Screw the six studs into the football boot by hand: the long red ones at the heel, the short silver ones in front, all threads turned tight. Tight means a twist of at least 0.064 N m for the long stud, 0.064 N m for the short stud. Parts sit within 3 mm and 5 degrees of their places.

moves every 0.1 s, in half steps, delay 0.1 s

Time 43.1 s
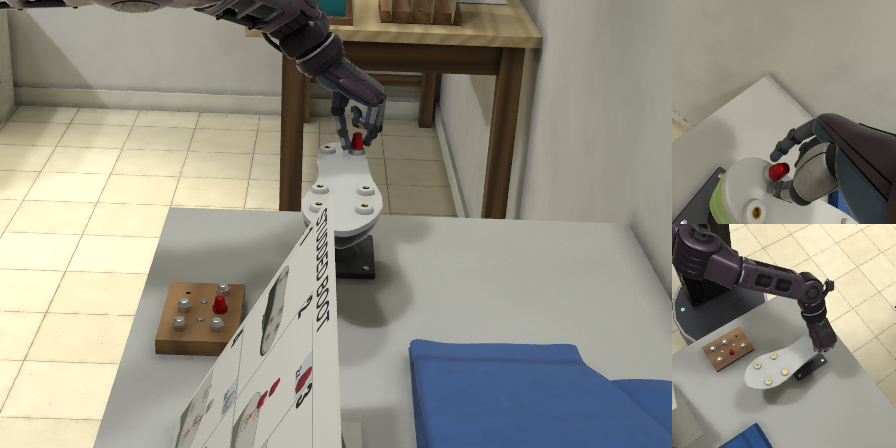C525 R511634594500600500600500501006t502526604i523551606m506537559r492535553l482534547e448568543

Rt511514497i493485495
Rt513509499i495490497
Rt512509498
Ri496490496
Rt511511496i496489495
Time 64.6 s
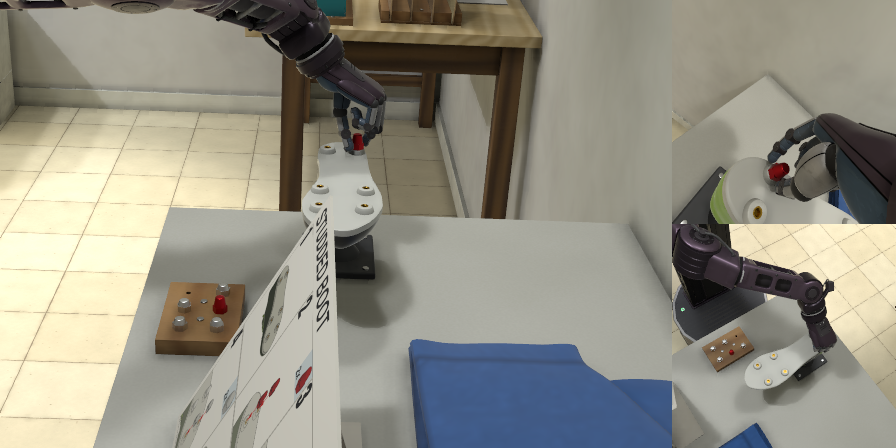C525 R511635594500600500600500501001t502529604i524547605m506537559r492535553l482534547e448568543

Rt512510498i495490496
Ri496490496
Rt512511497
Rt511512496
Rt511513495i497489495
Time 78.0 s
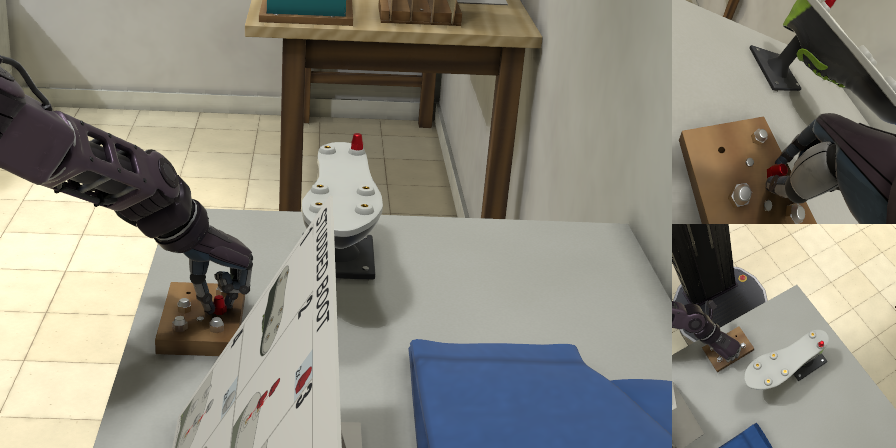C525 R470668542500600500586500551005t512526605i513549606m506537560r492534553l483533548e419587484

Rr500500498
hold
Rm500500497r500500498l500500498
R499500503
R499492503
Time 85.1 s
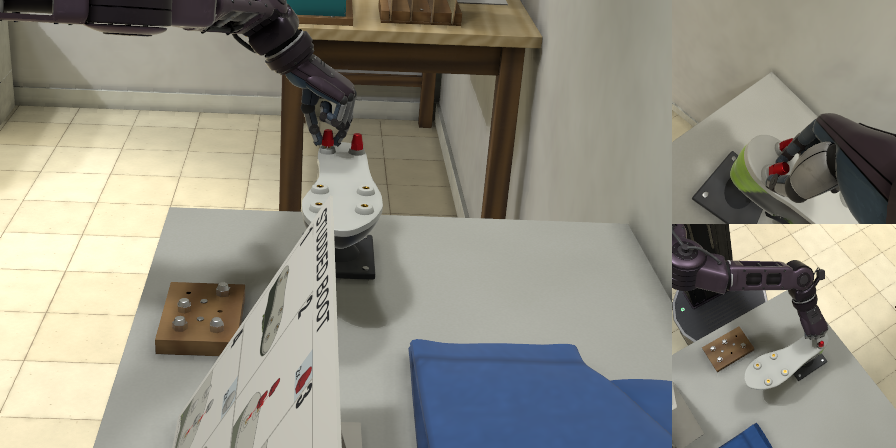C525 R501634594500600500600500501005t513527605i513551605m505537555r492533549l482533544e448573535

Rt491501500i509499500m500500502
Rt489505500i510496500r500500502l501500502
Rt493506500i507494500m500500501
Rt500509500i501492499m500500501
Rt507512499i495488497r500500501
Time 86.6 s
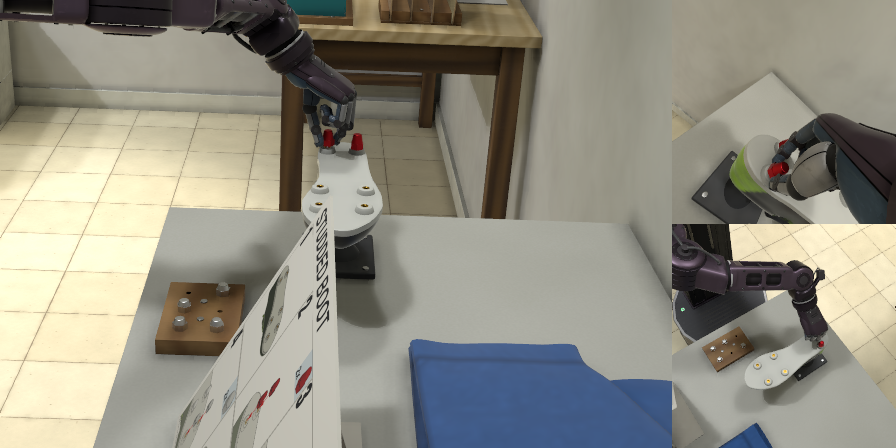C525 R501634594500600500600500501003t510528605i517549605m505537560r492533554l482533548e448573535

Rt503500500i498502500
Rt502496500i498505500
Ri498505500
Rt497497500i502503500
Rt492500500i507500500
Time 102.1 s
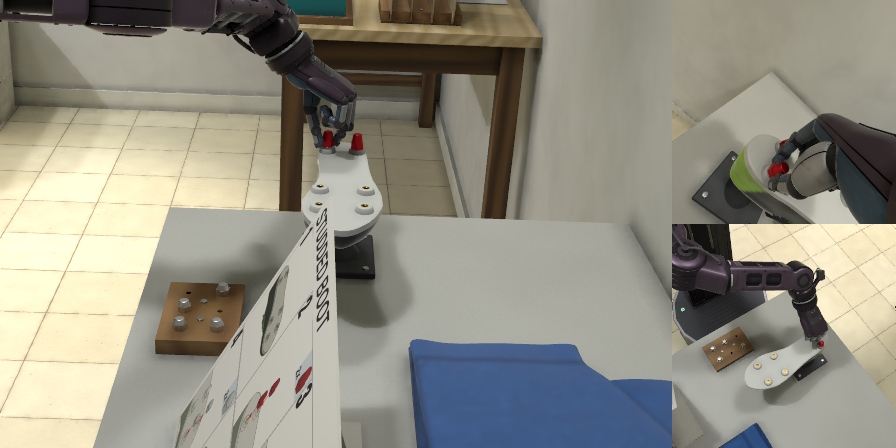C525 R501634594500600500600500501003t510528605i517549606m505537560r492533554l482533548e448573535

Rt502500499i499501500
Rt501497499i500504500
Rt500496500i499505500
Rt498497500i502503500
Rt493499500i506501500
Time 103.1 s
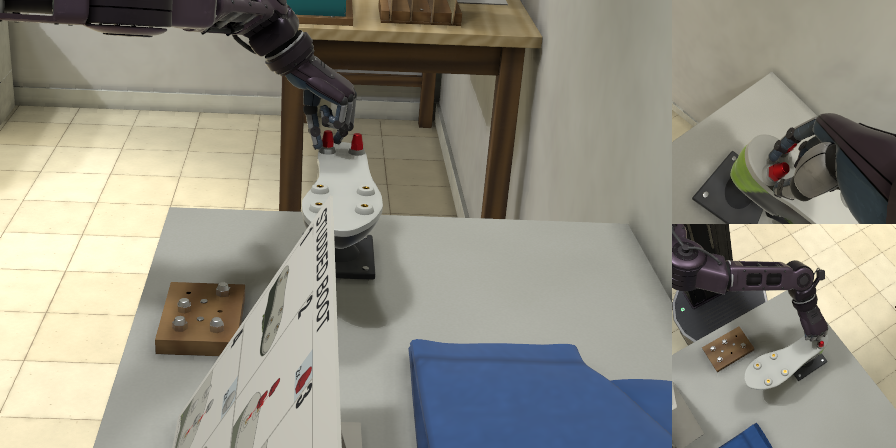C525 R501634594500600500600500501004t501527605i524550606m505537560r492533554l482533548e448573535

Rt511514497i494486495
Rt512509498i495491496
hold
Rt512510497
Rt511512496i496489495
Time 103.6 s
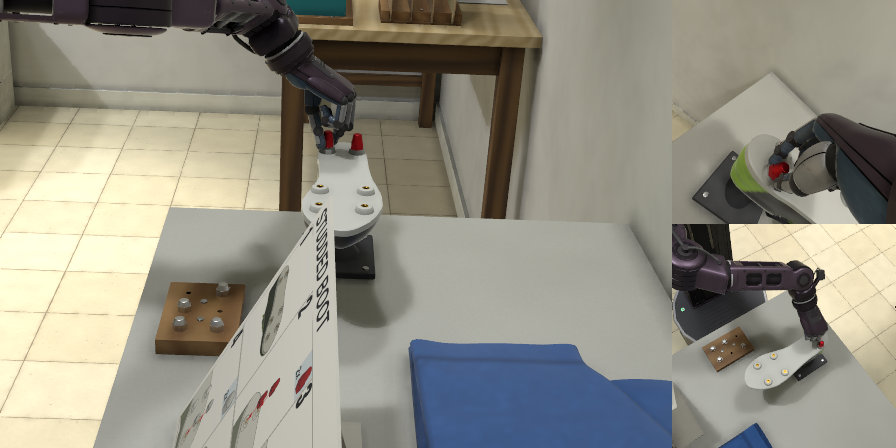C525 R501634594500600500600500501000t505530605i521547605m505537560r492533554l482533548e448573535

hold
Rt510514495i496488494
hold
Rt509516494
Ri500486495
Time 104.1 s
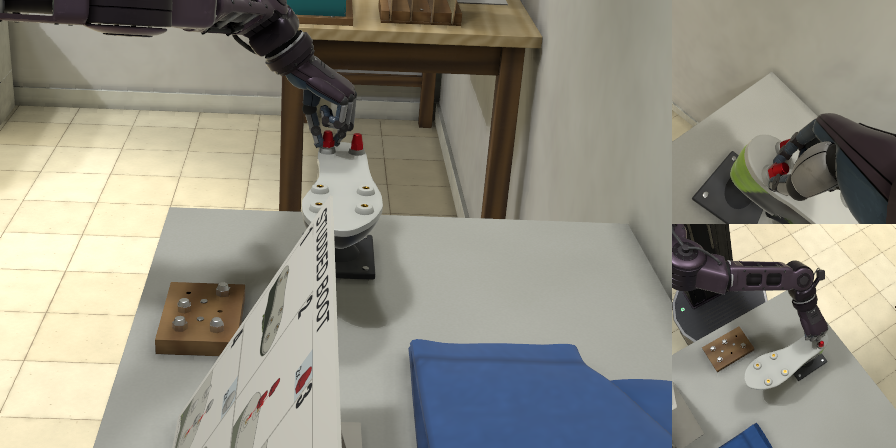C525 R501634594500600500600500501003t510528605i515550605m505537560r492533554l482533548e448573535

Rt502498499i498503500
Rt501495500i499505500
Rt499496500
Rt495498500i504502500
Rt490501500i509499500
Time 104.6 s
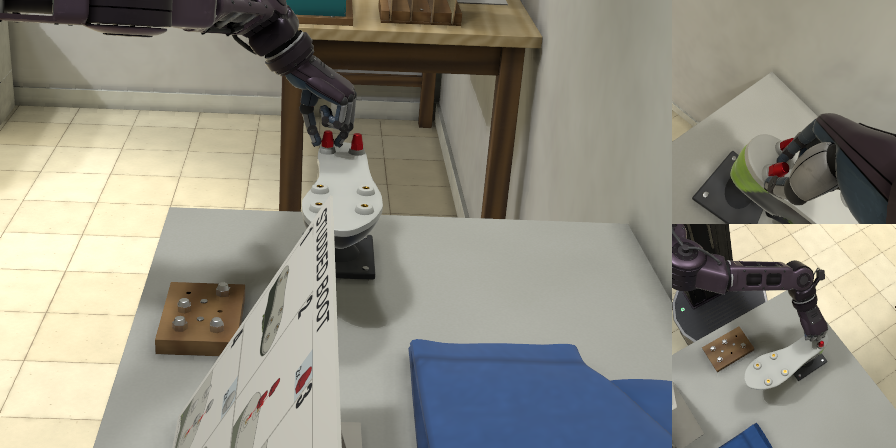C525 R501634594500600500600500501009t514524605i513554605m505537560r492533554l482533548e448573535

Rt488505500i511496500
Rt492506500i508494500
Rt500509499i501492499
Rt508512498i496488497
Rt511514497i493486495
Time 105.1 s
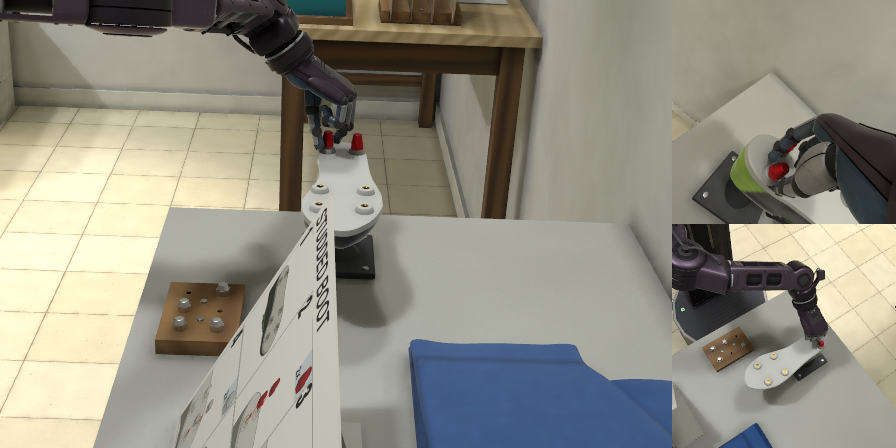C525 R501634594500600500600500501001t502529605i524549605m505537560r492533554l482533548e448573535

Rt512509499i495490497
hold
Rt512510498i497490496
Rt511512496i496489495
Rt511513495i496489494
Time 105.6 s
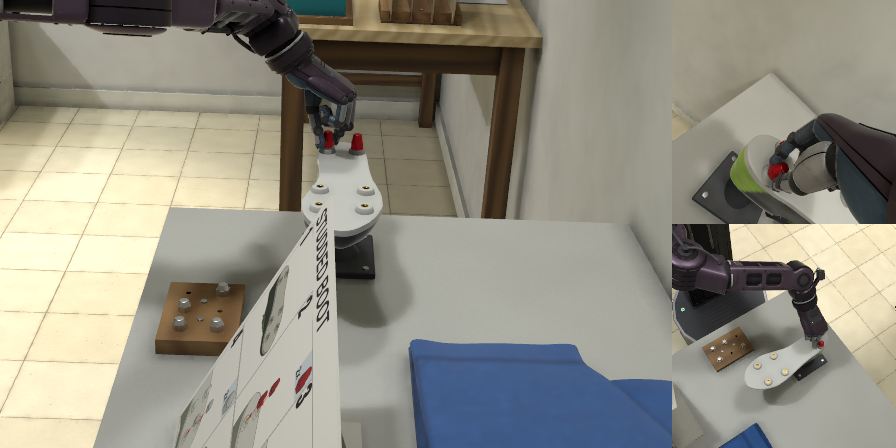C525 R501634594500600500600500501000t506529605i520547606m505537560r492533554l482533548e448573535

Ri497488494
Rt509515494i498487494
hold
Rt507516494i500486495
Rt502499500i499501500
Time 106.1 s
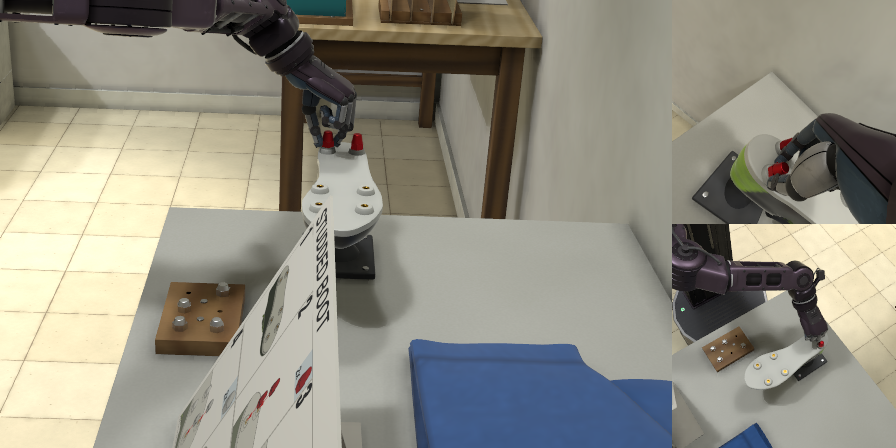C525 R501634594500600500600500501004t512527605i514550605m505537560r492533554l482533548e448573535

Rt501496500i499504500
Ri499505500
Rt497497500i502503500
Rt492500500i507500500
Rt488503500i511497500
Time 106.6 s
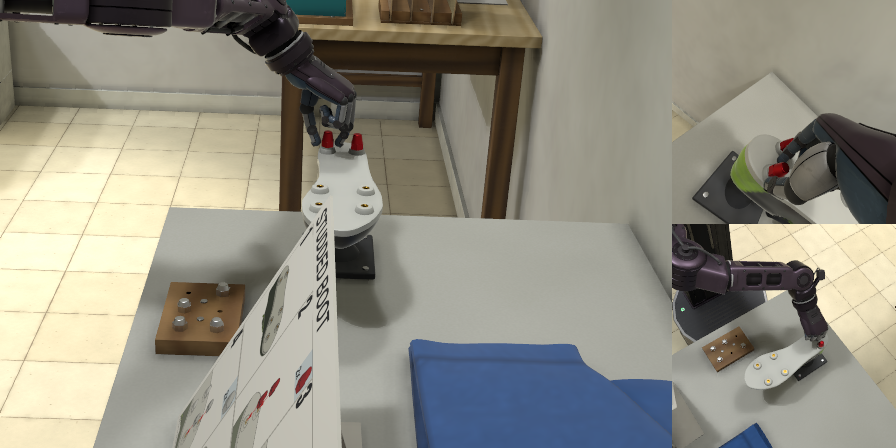C525 R501634594500600500600500501009t513524605i513555605m505537560r492533554l482533548e448573535

Rt489506500i510495500
Rt496508499i504493499
Rt505511499i497489498
Rt511514497i493486495
Rt513509499i495490497
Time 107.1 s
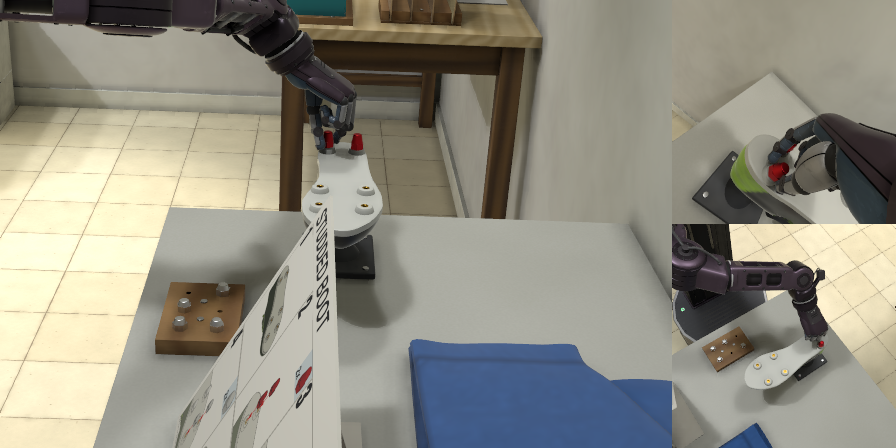C525 R501634594500600500600500501000t502531605i523547605m505537560r492533554l482533548e448573535

Rt512508498
Rt512509498
Rt511511496i496490495
Rt511512496i496489494
Rt511513495i496488494
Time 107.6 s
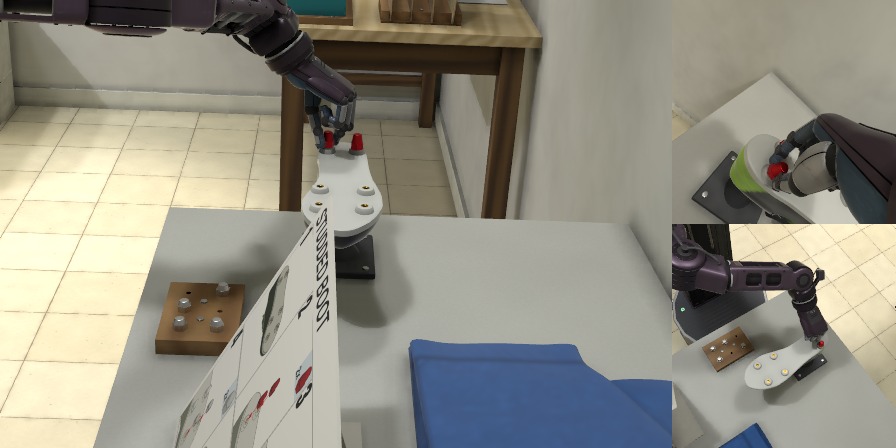C525 R501634594500600500600500501000t507530605i520548606m505537560r492533554l482533548e448573535

hold
Rt509515495i498487495
Rt508516494
Rt503500499i497501500
Rt502497500i498503500
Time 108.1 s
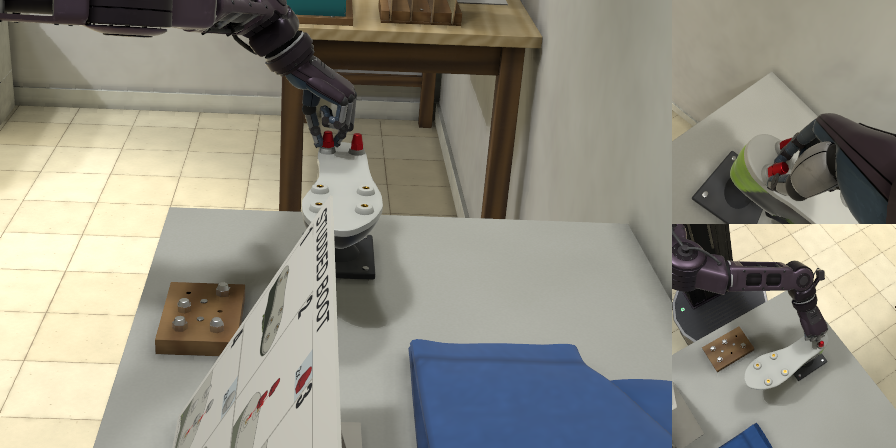C525 R501634594500600500600500501003t512528605i514550605m505537560r492533554l482533548e448573535

Rt502496500i499505500
Rt500497500i501504500
Rt494499500i505502500
Rt489502500i509498500
Rt488505500i511495500
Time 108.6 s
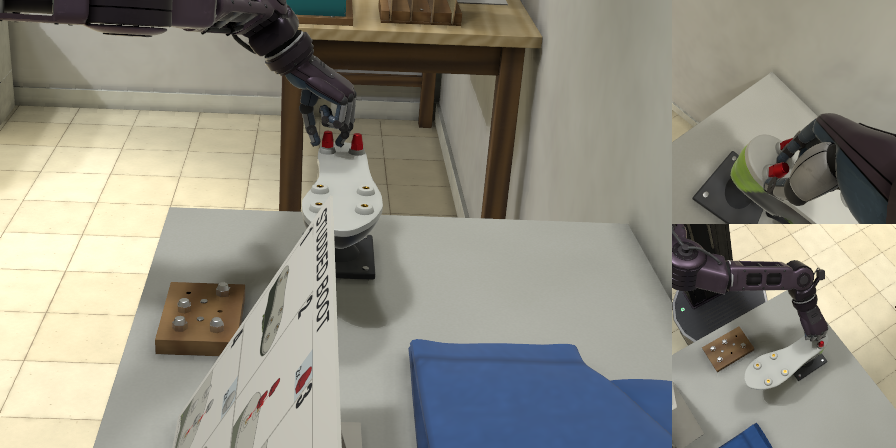C525 R501634594500600500600500501010t512523605i514555606m505537560r492533554l482533548e448573535

Rt493507499i507493499
Rt502510499i500491498
Rt509513498i494487496
Rt511514497i493486495
R499500503t512509499i495491497
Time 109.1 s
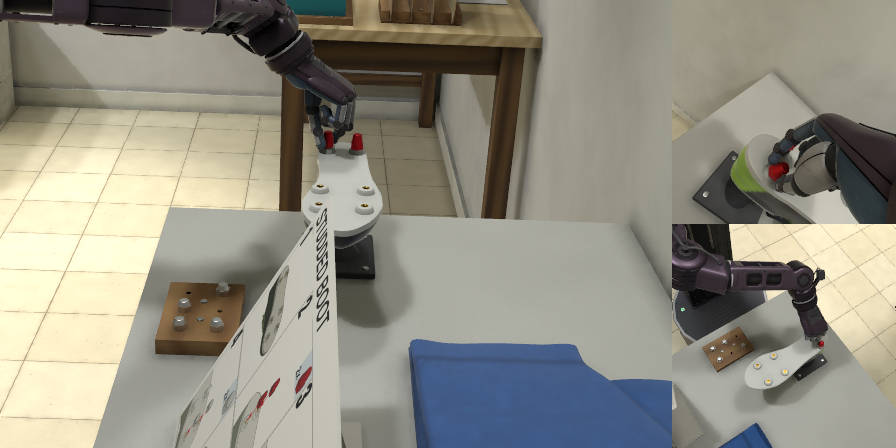C525 R501634594500600500600500501000t503531605i522546604m505537560r492533554l482533548e448573535

Rt512509498
Rt512510497
Rt511512496i497489495
hold
Rt510514495
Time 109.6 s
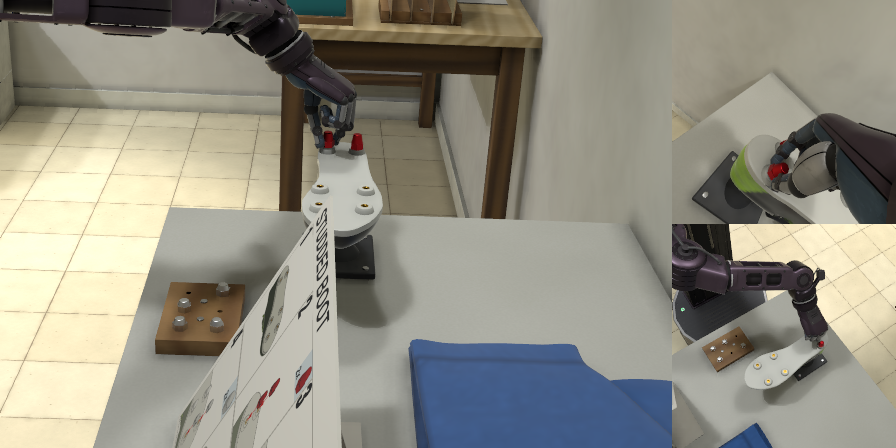C525 R501634594500600500600500501001t507529605i519548606m505537560r492533554l482533548e448573535

Rt509515495i498487495
Rt509516494
hold
Rt503499500i499502500
Rt502496500i499505500
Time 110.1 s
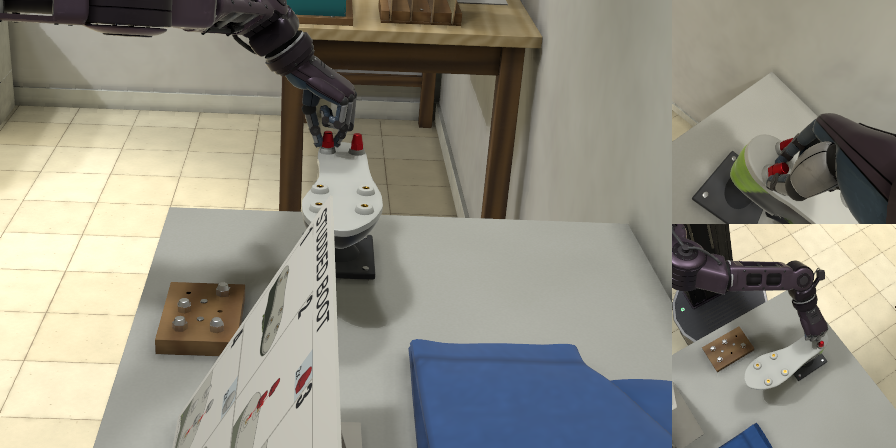C525 R501634594500600500600500501004t513527605i513550606m505537560r492533554l482533548e448573535

Rt500496500
Rt496498499i503503499
Rt491501500i508500500
Rt488504500i511496500
Rt491506500i509494500
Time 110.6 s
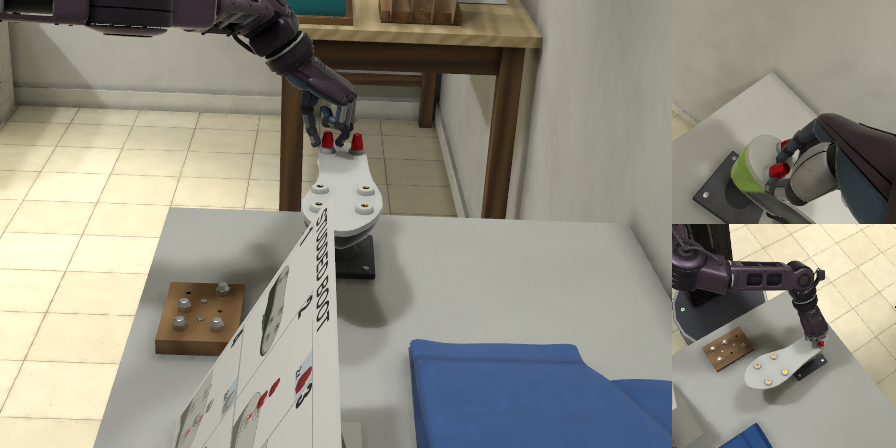C525 R501635594500600500600500501009t510524605i516555605m505537560r492533554l482533548e448573535

Rt498508499i503492499
Rt506512498i496489497
Rt511514497i493486495
Rt513509499i495490497
Ri496491497
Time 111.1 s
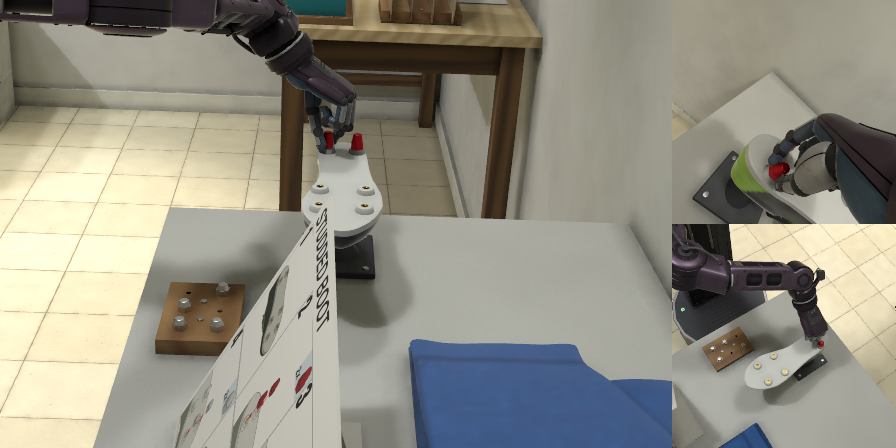C525 R501635594500600500600500501000t504531605i522546605m505537560r492533554l482533548e448573535

Rt512510498i496491496
Rt511512496i496490495
hold
Rt510514495i497488495
Rt510515494
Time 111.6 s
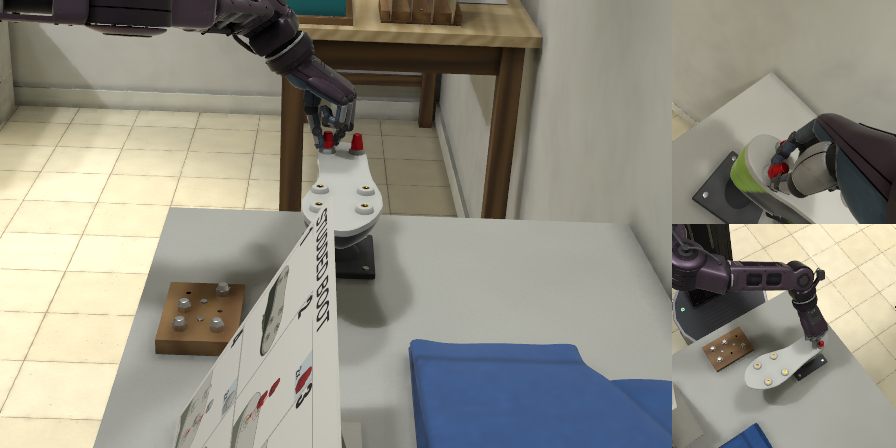C525 R501634594500600500600500501002t508528605i519548605m505537560r492533554l482533548e448573535

hold
Rt508516494
Rt503500500i497502500
Rt503497500i497504500
Rt502496500i497505500
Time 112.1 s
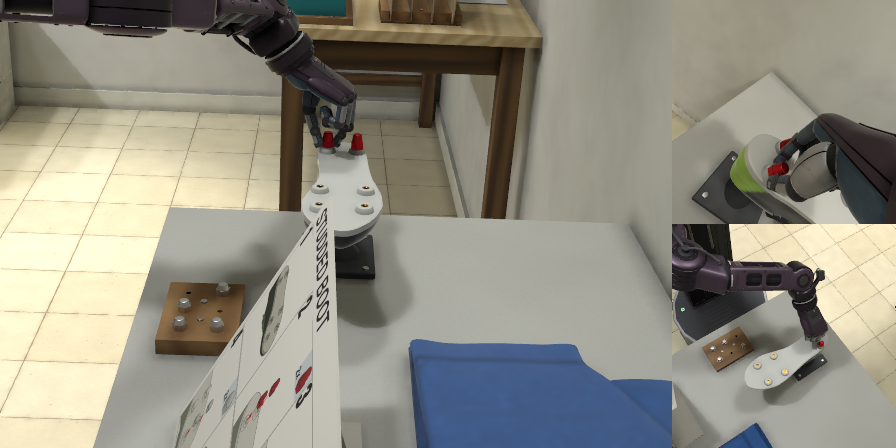C525 R501635594500600500600500501004t512527605i515550606m505537560r492533554l482533548e448573535

Rt499497499i501503499
Rt493499500i506501500
Rt489503500i510498500
Rt488505500i510495500
Rt494507499i505494499
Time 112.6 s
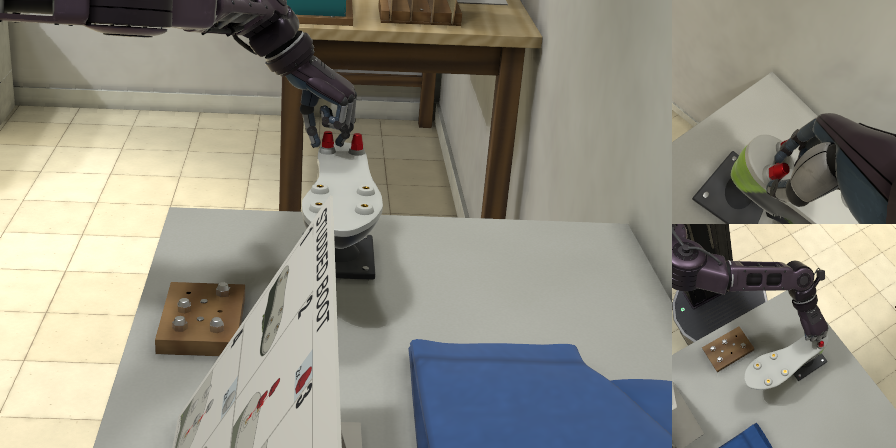C525 R501635594500600500600500501009t508524605i519554606m505537560r492533554l482533548e448573535

Rt503510499i499490498
Rt510514498i494487496
Rt512514498i494486496
Rt513509499i496491497
Rt512509498i496491496
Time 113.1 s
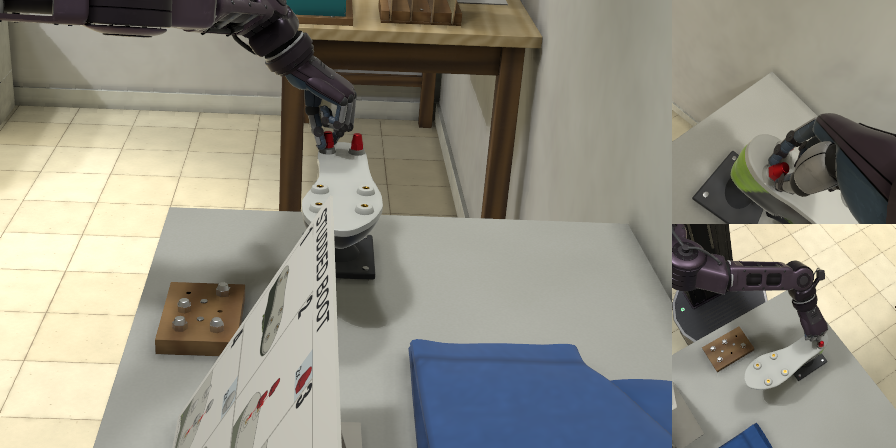C525 R501634594500600500600500501000t504531605i521546605m505537560r492533554l482533548e448573535

Rt512510497
Rt511512496i495489495
Rt510513495
Rt510515494i497488494
hold
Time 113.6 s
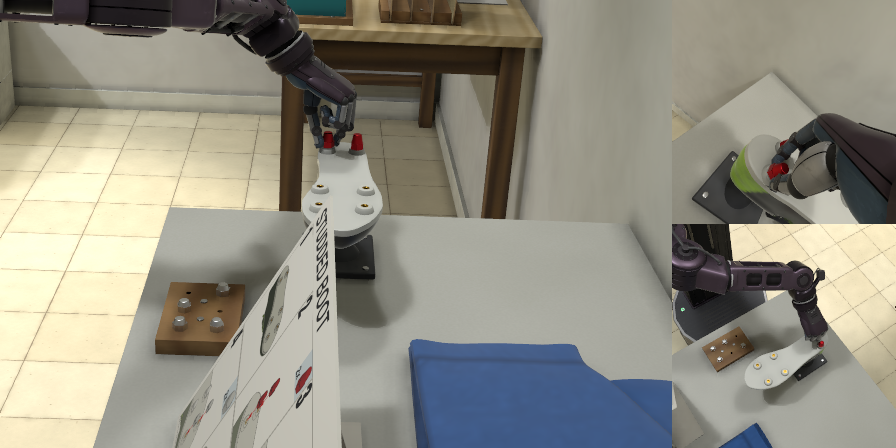C525 R501634594500600500600500501003t509528605i517549606m505537560r492533554l482533548e448573535

hold
Ri500486495
Rt502498500i498503500
Rt501496500i498505500
Rt499496500i500505500
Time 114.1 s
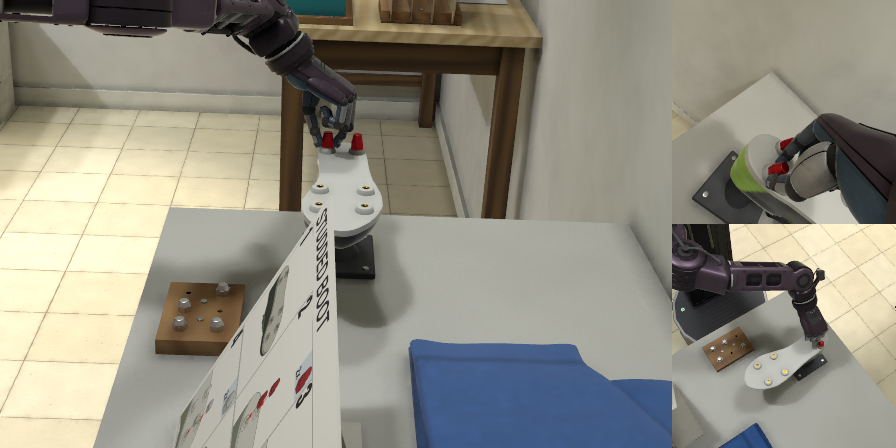C525 R501635594500600500600500501004t513527605i513551605m505537560r492533554l482533548e448573535

Rt495498500i504503500
R498500501t490501500i509499500
Rt488505500i511495500
Rt492506500i508494500
Rt500509499i501492499
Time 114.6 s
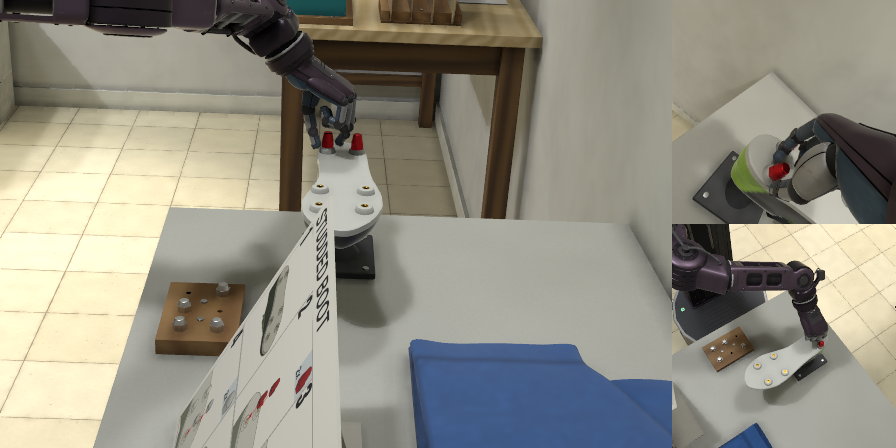C525 R501635594500600500600500501008t505525605i521553605m505537560r492533554l482533548e448573535

Rt508512498i495488497
Rt511514497i493486495
Rt513509499i496490497
Rt512509498i496491496
hold
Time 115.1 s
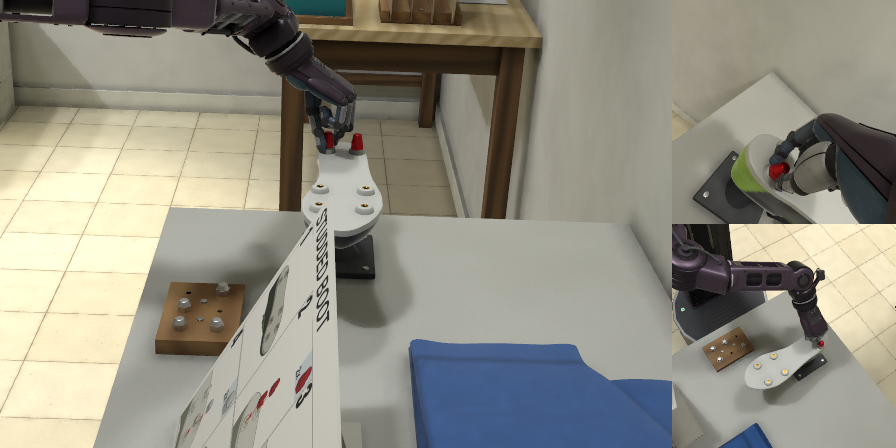C525 R501635594500600500600500501000t504531605i521547605m505537560r492533554l482533548e448573535

Rt511511496i496489495
Rt510513496
Rt510514495i497488495
Rt510515494i497487494
hold
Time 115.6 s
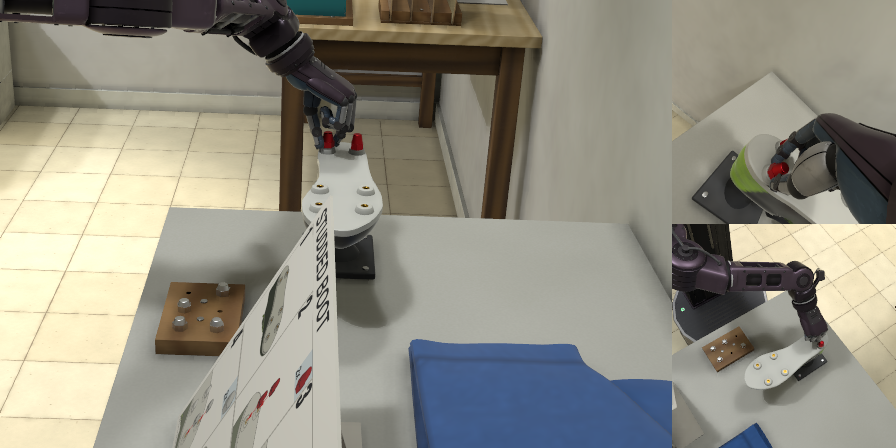C525 R501635594500600500600500501002t508528605i518549606m505537560r492533554l482533548e448573535

Rt508516494
Rt502500500i498502500
Rt502497500i499505500
Rt501496500i499505500
Rt497497500i502503500
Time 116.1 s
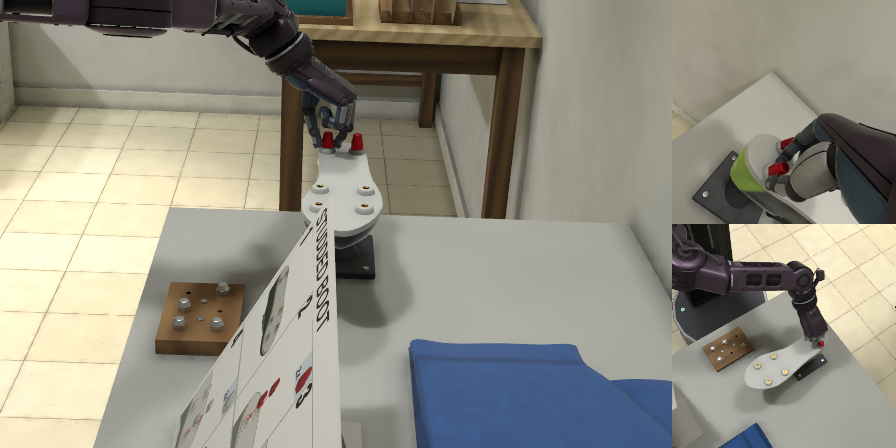C525 R501635594500600500600500501006t513526605i513552605m505537560r492533554l482533548e448573535

Rt492500500i507500500
Rt488503500i510497500
Rt490505500i510495500
Rt496508499i504493499
Rt505511499i498489498
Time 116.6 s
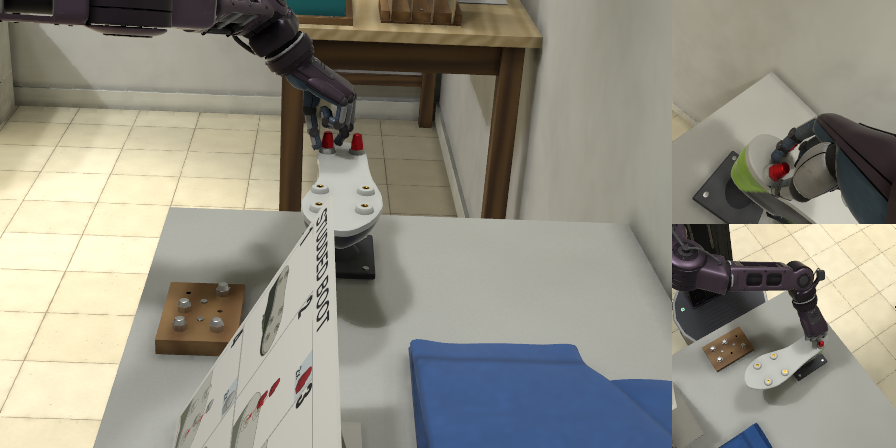C525 R501635594500600500600500501006t503526605i523552606m505537560r492533554l482533548e448573535

Rt511514497i494486495
Rt513510499i494489497
Rt512509498i495491496
hold
Rt511511496i496490495
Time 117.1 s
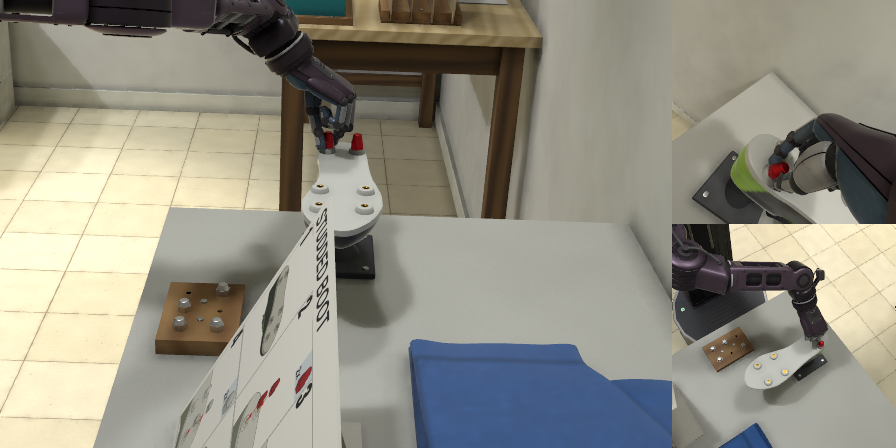C525 R501635594500600500600500501000t506530605i521547606m505537560r492533554l482533548e448573535

Rt510513496i496489495
Rt510514495
hold
Rt509516494i499487494
hold
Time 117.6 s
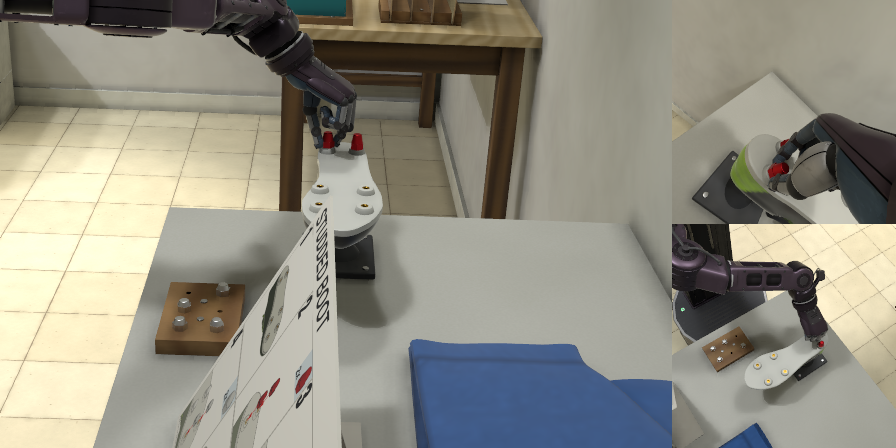C525 R501635594500600500600500501003t510528605i517549605m505537560r492533554l482533548e448573535

Rt504500500i497501500
Rt502497499i497503500
Rt502496499i498505500
Rt499497500i500504500
Rt494499500i505502500
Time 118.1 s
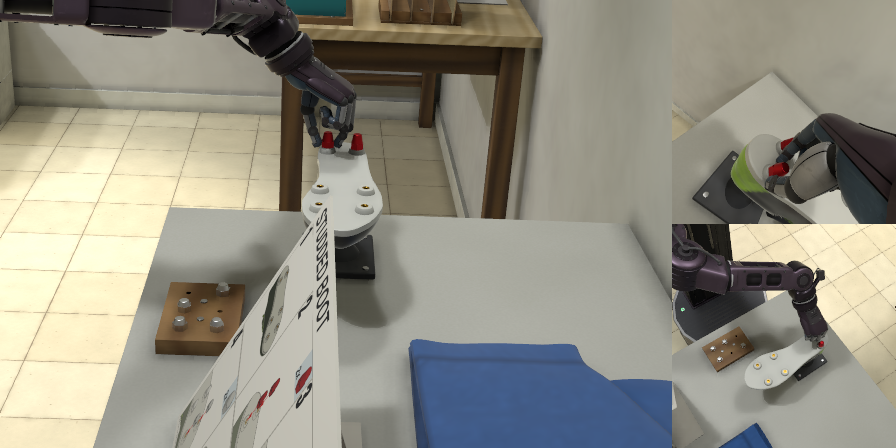C525 R501635594500600500600500501007t514525605i513553605m505537560r492533554l482533548e448573535

Rt489502500i509498500
Rt489505500i511495500
Rt494507500i507494500
Rt502510499i500491498
Rt508513498i494487496
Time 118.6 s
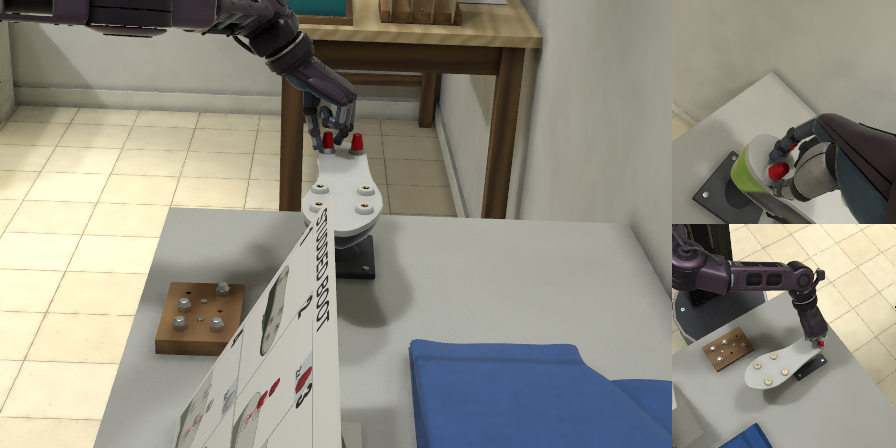C525 R501635594500600500600500501004t502527605i524551606m505537560r492533554l482533548e448573535

Rt511514497i493486495
Rt512509499i495491497
Rt512509498
Rt512511497i497490496
Rt511512496i497489495
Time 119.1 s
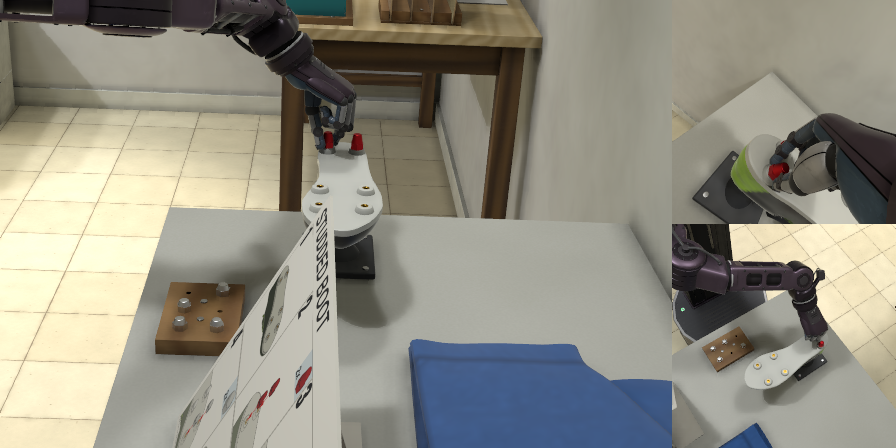C525 R501635594500600500600500501000t506529605i520548606m505537560r492533554l482533548e448573535

Rt510514495
Ri497488494
Rt509515494i497487494
Rt508516494
Ri499486495
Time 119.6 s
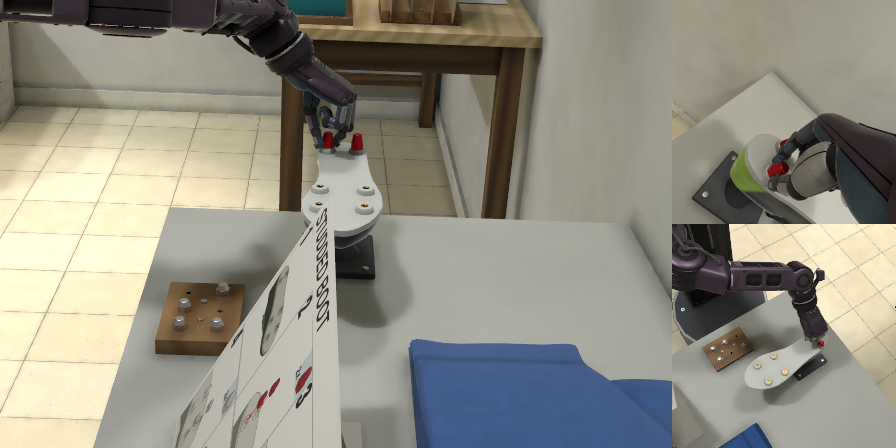C525 R501635594500600500600500501003t511528605i516550605m505537560r492533554l482533548e448573535

Rt502499499i499502500
Rt501496500i499505500
Rt500496500
Rt496498500i504503500
Rt490501500i508500500
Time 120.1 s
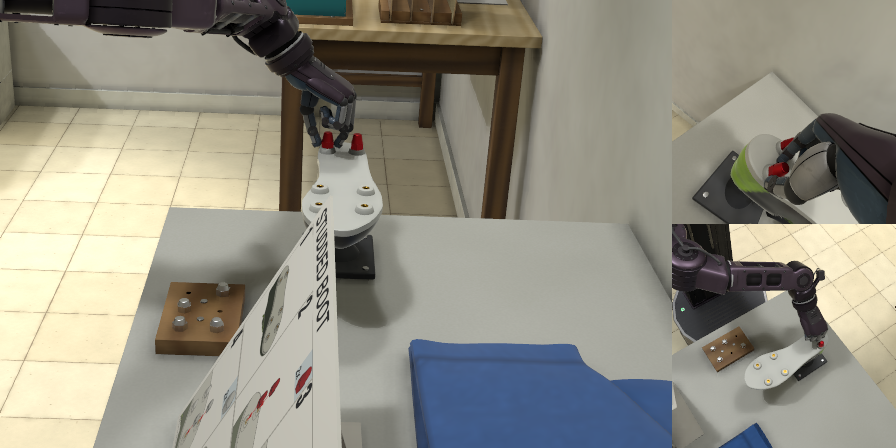C525 R501635594500600500600500501008t514524605i513554605m505537560r492533554l482533548e448573535

Rt488504500i511496500
Rt491506500i509494500
Rt498508499i502492499
Rt506512498i496489497
Rt511514497i493486495
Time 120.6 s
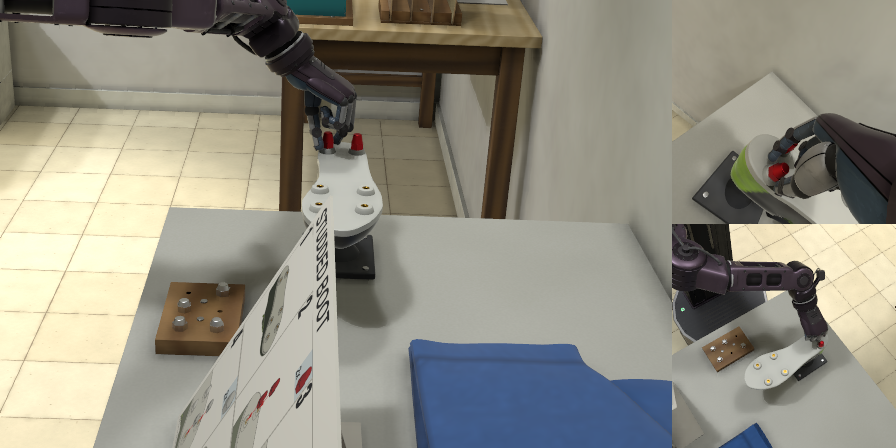C525 R501635594500600500600500501002t502529605i525549605m505537560r492533554l482533548e448573535

Rt513509499i495490497
Ri496491497
Rt512510498
Rt511512496i496489495
hold
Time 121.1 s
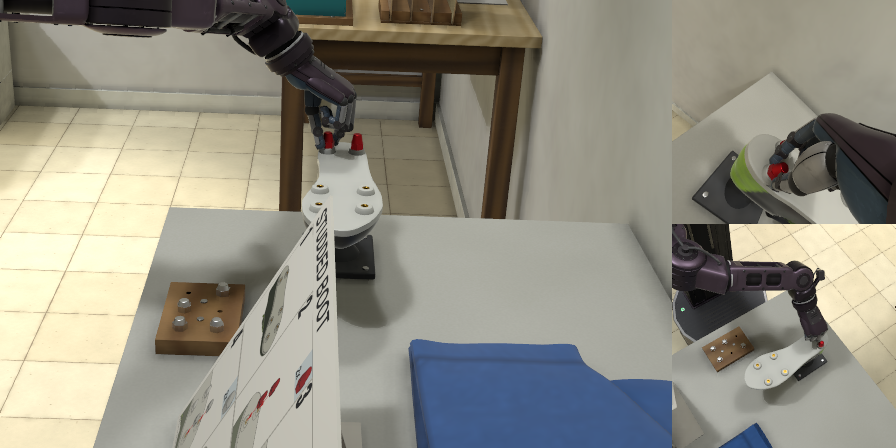C525 R501634594500600500600500501001t507529605i520547606m505537560r492533554l482533548e448573535

Rt510514495i496488494
Rt509515494
hold
Rt507516494
Rt502500500i498501500
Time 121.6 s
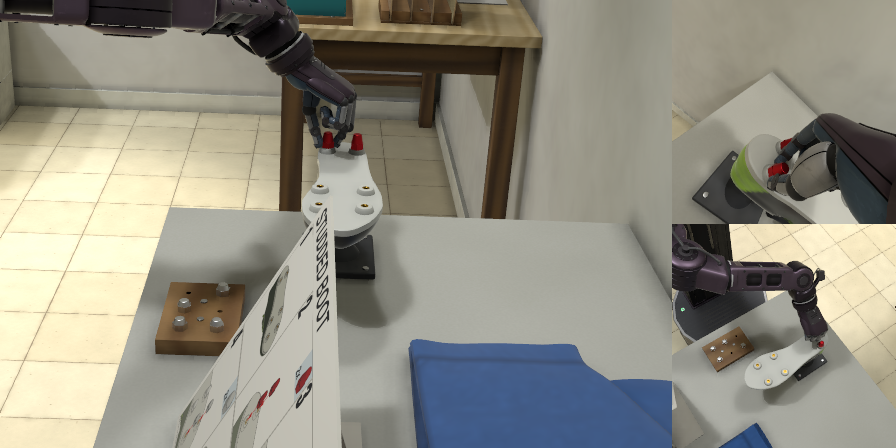C525 R501635594500600500600500501003t512527605i515550605m505537560r492533554l482533548e448573535

Rt502497500i498504500
Rt501496500i498505500
Rt499497500i502503500
Rt493499500i506501500
Rt489503500i510497500
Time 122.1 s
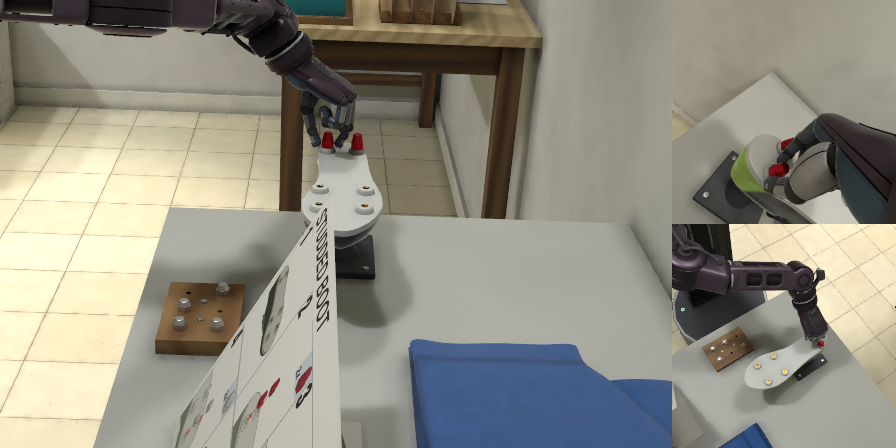C525 R501635594500600500600500501009t514524605i513554605m505537560r492533554l482533548e448573535

Rt488505500i510495500
Rt495507499i506494499
Rt503511499i499491498
Rt510514498i494487496
Rt511514497i493486495
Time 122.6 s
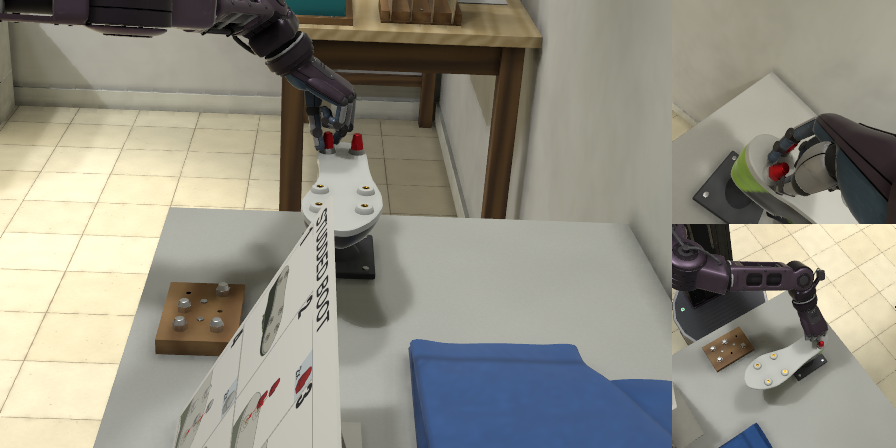C525 R501635594500600500600500501000t502530605i524548605m505537560r492533554l482533548e448573535

R499500503t512509498i495491497
hold
Rt512510497
Rt511512496i497489495
Rt511514495
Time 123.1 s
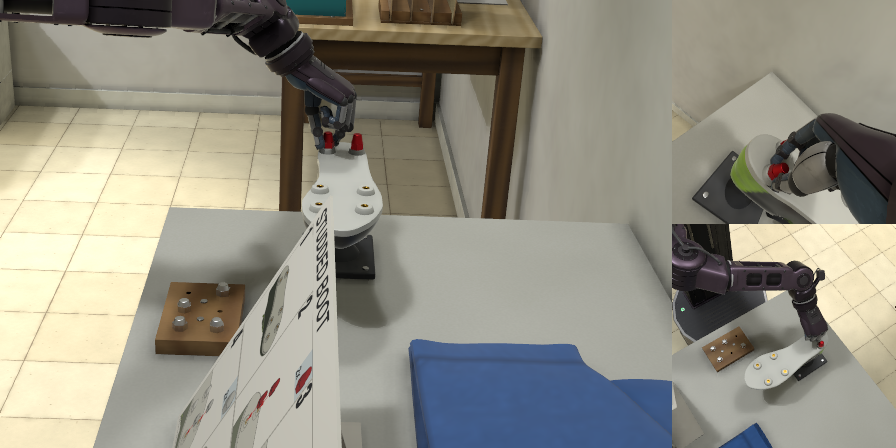C525 R501635594500600500600500501001t507529605i519548606m505537560r492533554l482533548e448573535

Ri497488494
Rt509516494
hold
Ri501486495
Rt502498499i499503500
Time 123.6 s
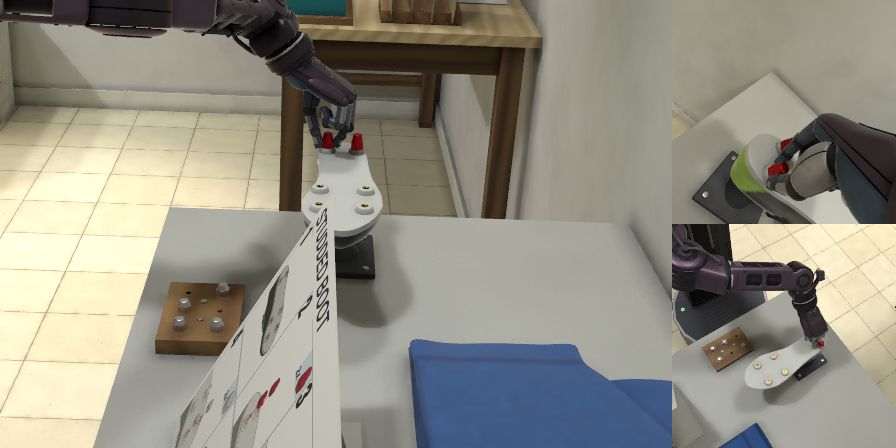C525 R501635594500600500600500501004t513527605i514550605m505537560r492533554l482533548e448573535

Rt501496499i498505500
Rt500496500i499505500
Rt495498500i504503500
Rt490501500i509499500
Rt488505500i511496500
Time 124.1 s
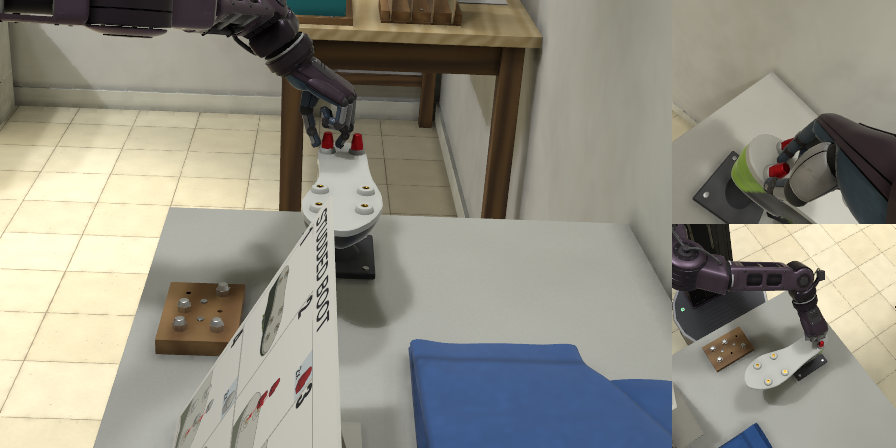C525 R501635594500600500600500501010t513523605i514555605m505537560r492533554l482533548e448574535

Rt492507500i508494500
Rt500509500i501492499
Rt507512499i495488497
Rt511514497i493485495
Rt513509499i496491497
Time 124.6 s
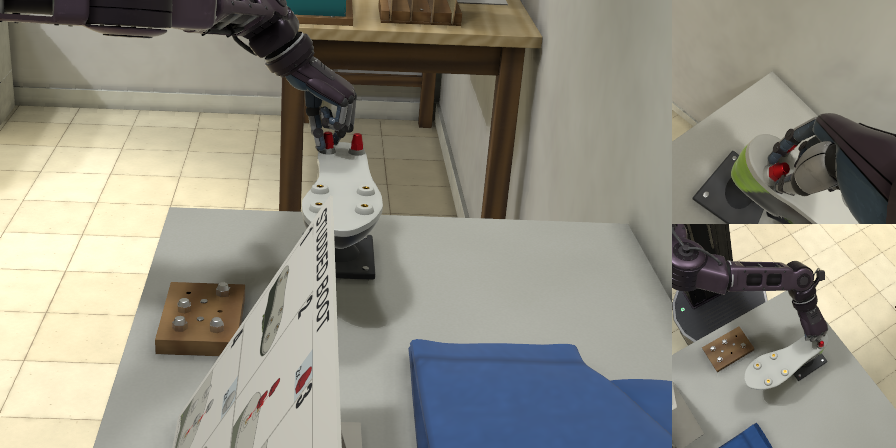C525 R501635594500600500600500501000t503530605i523546605m505537560r492533554l482533548e448574535

Rt512509498i496491496
hold
Rt511512496i496490495
Ri496489495
Rt510514495i496488495
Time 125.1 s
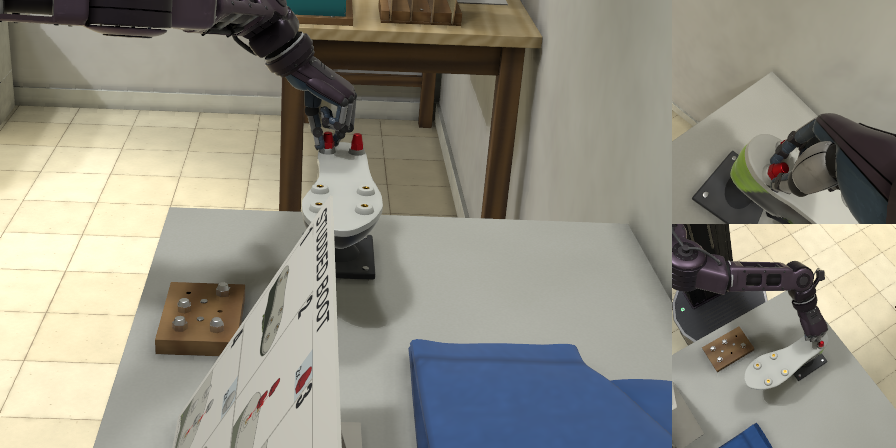C525 R501635594500600500600500501001t507529605i520548605m505537560r492533554l482533548e448573535

Rt510515494
hold
Rt507517494
Rt501500500i499502500
Rt501497500i499505500
